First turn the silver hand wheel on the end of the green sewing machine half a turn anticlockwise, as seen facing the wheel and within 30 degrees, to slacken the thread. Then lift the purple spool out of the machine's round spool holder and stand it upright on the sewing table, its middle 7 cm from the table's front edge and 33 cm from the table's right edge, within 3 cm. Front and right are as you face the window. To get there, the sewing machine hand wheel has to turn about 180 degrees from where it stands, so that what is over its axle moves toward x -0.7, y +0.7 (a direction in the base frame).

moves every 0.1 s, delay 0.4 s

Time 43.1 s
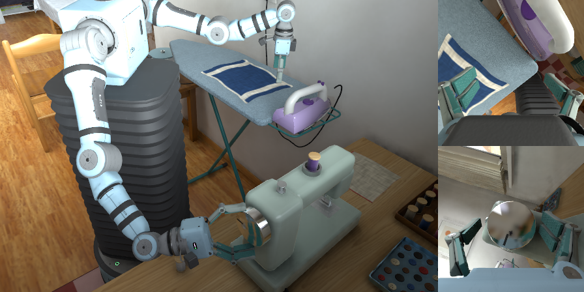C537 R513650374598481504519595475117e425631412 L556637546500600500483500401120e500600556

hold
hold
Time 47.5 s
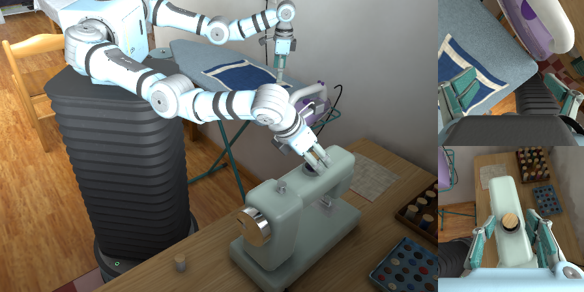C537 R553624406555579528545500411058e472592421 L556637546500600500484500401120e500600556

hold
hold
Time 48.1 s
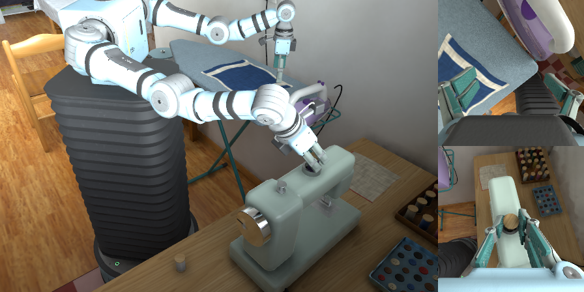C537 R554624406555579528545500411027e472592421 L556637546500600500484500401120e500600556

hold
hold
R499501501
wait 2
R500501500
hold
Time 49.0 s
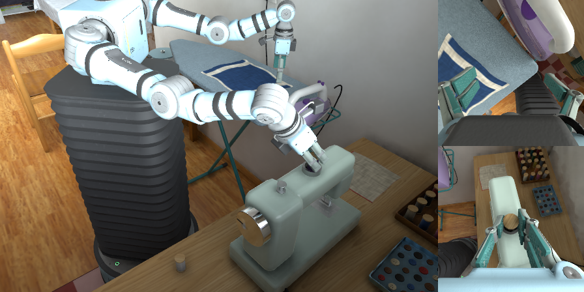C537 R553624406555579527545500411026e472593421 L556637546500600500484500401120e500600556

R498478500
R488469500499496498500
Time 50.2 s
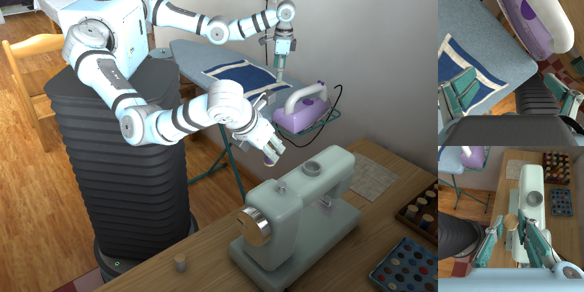C537 R524618405545578543570500428026e456603409 L556637546500600500484500401120e500599556

R457540477501496501500
R459542476501497502500
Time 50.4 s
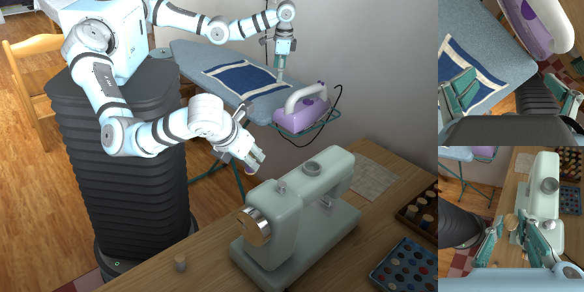C537 R516622404542579545574499433026e446607404 L556637546500600500484500401120e500599556

R461541477499498502500
R460541477498500502500
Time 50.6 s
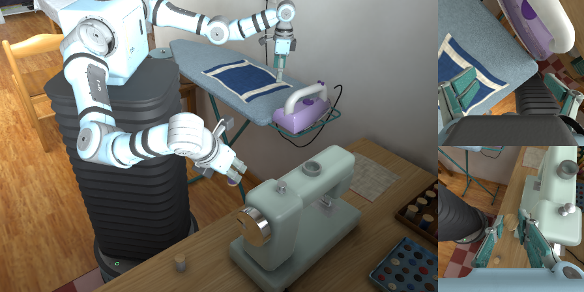C537 R503630400539578549579499439026e434609399 L556637546500600500484500401120e500599556

R459541478498502502500
R458540478499504502500
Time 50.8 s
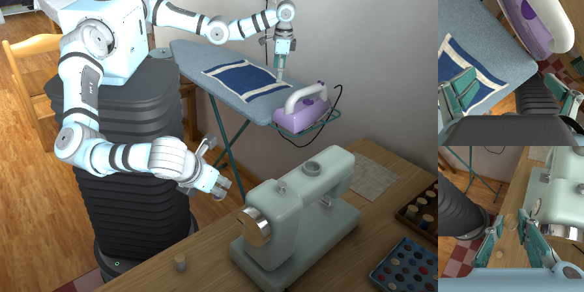C537 R496636396538577551580500440026e424608396 L556637546500600500484500401120e500599556

R458539479500505502500
R459539479500507502500
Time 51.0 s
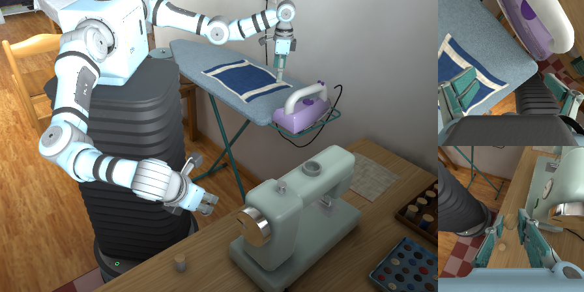C537 R488645392536577552581501441026e417607395 L556637546500600500484500401120e500599556

R462541480499509501500
R468543482498511501500
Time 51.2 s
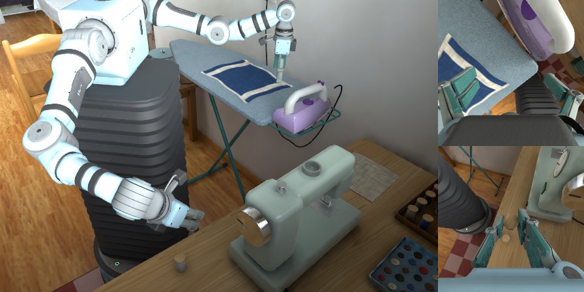C537 R478655387537578550580501440026e410604394 L556637546500600500484500401120e500599556

R475544485498512500500
R485540489498510500500
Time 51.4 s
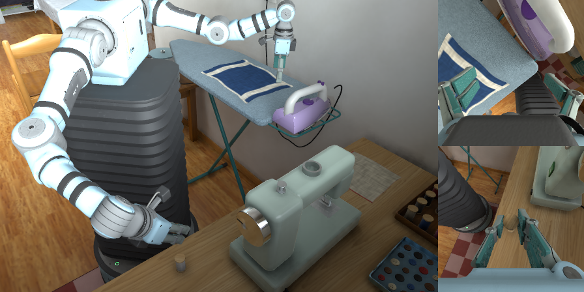C537 R469663382539578549577502436026e405602393 L556637546500600500484500401120e500599556

R493532494498508500500
R498520497
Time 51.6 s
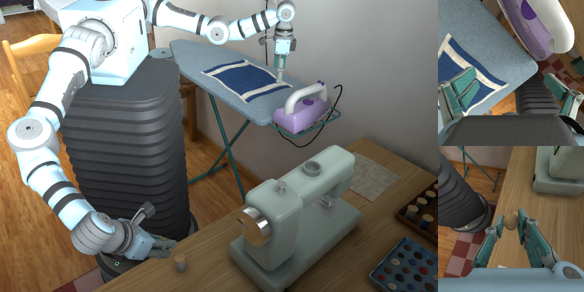C537 R463669379541578547574502432026e402603394 L556637546500600500484500401120e500599556

hold
hold
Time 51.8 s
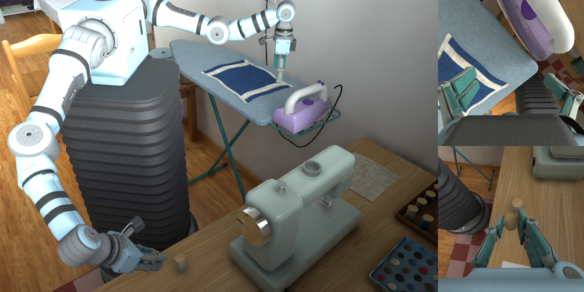C537 R456680376546578542566501425026e400607396 L556637546500600500484500401120e500599556

hold
hold
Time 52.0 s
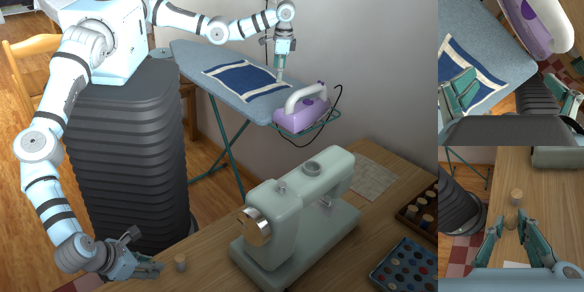C537 R455685375548578539563500422026e400612398 L556637546500600500484500401120e500600556

hold
R501502499
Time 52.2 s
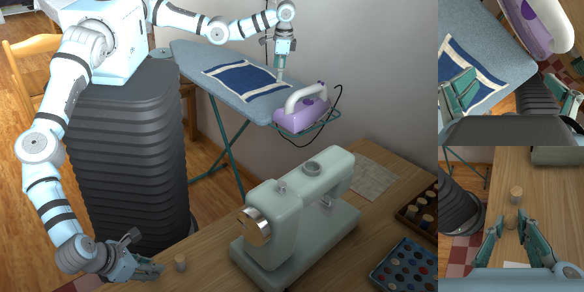C537 R455686375548579538562500422026e400613398 L556637546500600500484500401120e500600556

R502502499
hold
R501502499
hold
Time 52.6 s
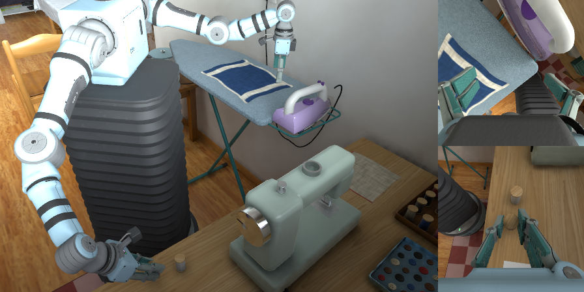C537 R455686375548579538562500422026e400613398 L556637546500600500484500401120e500600556

hold
R501509497
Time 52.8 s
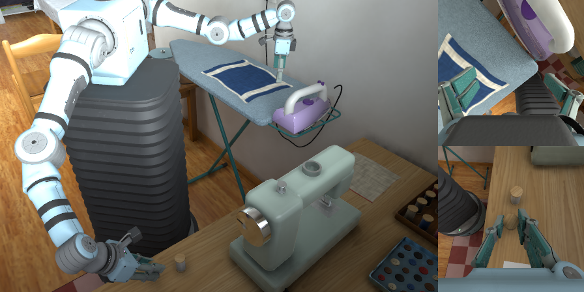C537 R455686375548579538562500422026e401613398 L556637546500600500484500401120e500600556

R501515497
R502516497
R501514497
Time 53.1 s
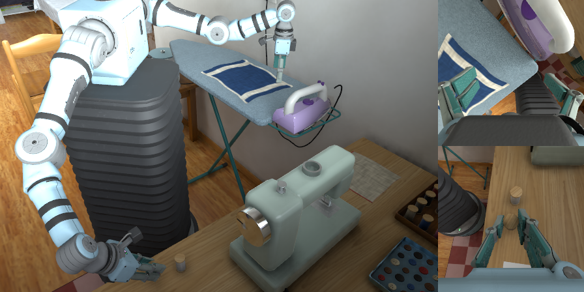C537 R455686375548579538562500422026e401613398 L556637546500600500484500401120e500599556

R501509498
R501506499500500500524
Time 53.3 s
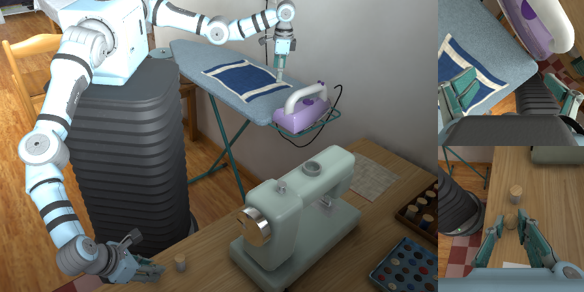C537 R455688375548578539563500422026e402614399 L556637546500600500484500401120e500599556

hold
R501504498
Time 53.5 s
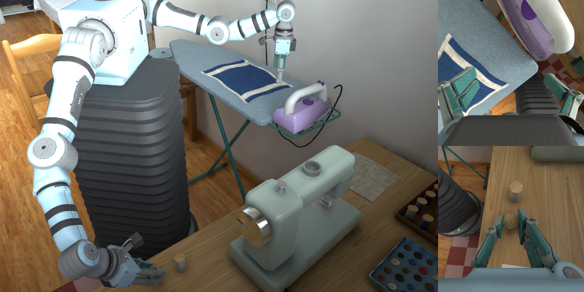C537 R455691375548578539562500422026e405617400 L556637546500600500484500401120e500600556

hold
hold
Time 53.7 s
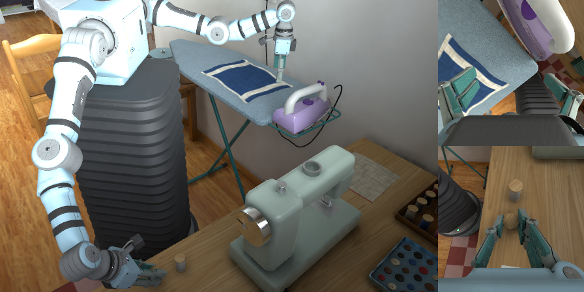C537 R455691375548579539562500422026e407618401 L556637546500600500484500401120e500600556

hold
R500490498
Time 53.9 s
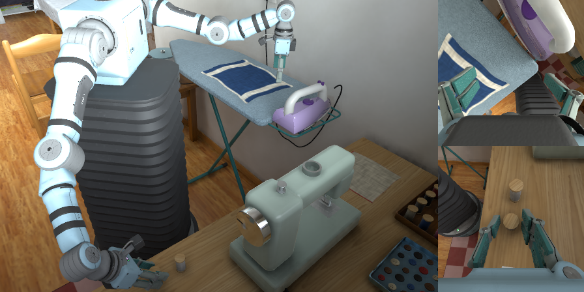C537 R455692375549578539562500422050e408619401 L556637547500600500484500401120e500600556

R500478498
R500465499502500497500
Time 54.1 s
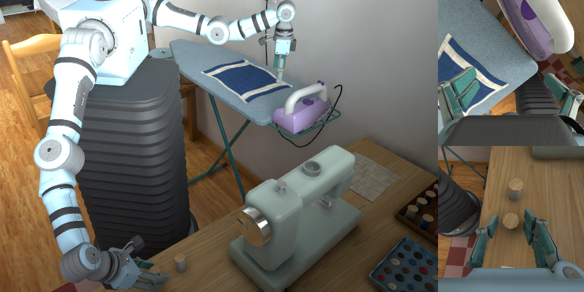C537 R455692375548578539562500422050e408619401 L556637546500600500484500401120e500600556

R500458500506500494500
R501458501509500490500
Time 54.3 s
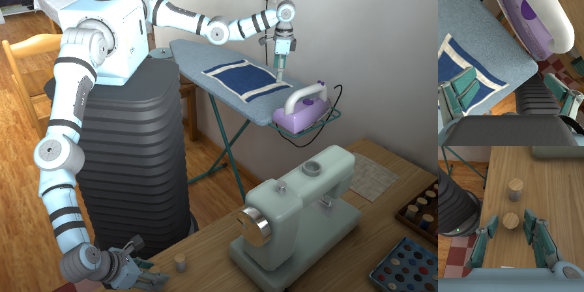C537 R455692375549578539562500422050e408619401 L556637546500600500484500401120e500600556

R502464501510500488500
R502473500509500489500
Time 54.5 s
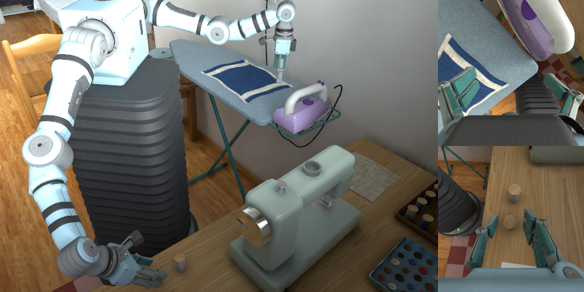C537 R455688374548579538562500422050e403615399 L556637546500600500484500401120e500599556

R501480500508499491500
R501490500
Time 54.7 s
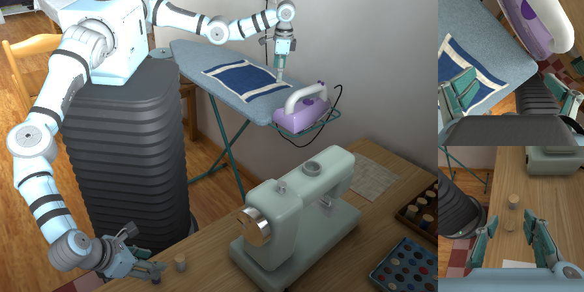C537 R455679374551576540562500422050e399608396 L556637546500600500484500401120e500599556

R501497500
R501500500501500499500
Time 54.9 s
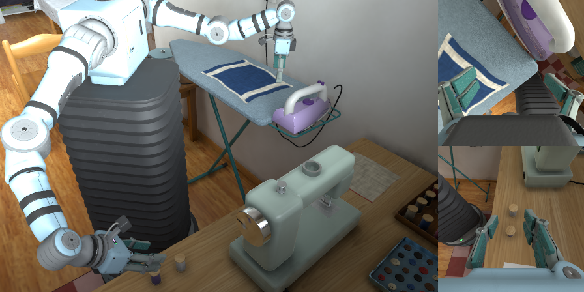C537 R456670374558568545562499421050e398603395 L556637546500600500484500401120e500599556

R500501499
hold
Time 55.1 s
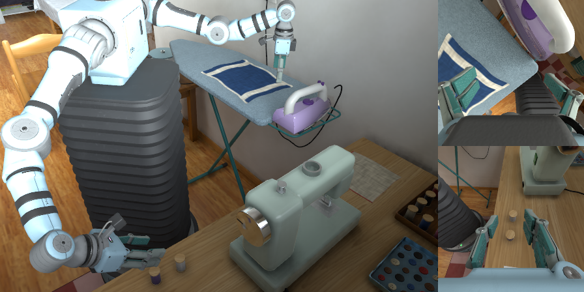C537 R456666375561562548562500422050e398603395 L556637546500600500484500401120e500599556

hold
hold
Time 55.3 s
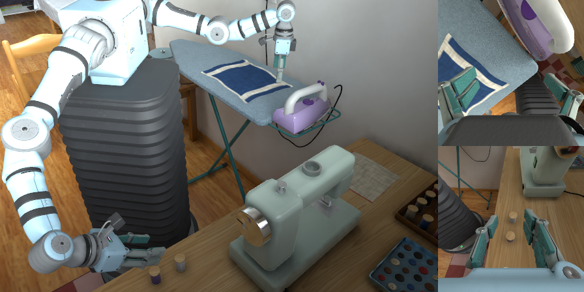C537 R456666375562562549562500422050e398603395 L556637546500600500484500401120e500599556

hold
hold
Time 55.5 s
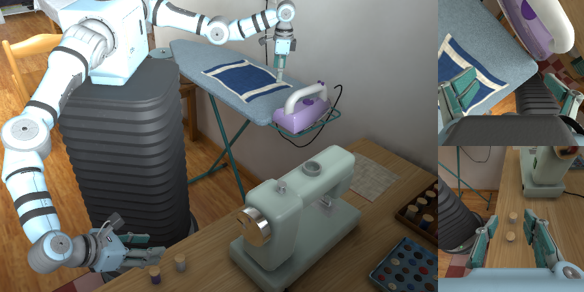C537 R456665375562561549562500422050e398603395 L556637546500600500484500401120e500599556

hold
hold
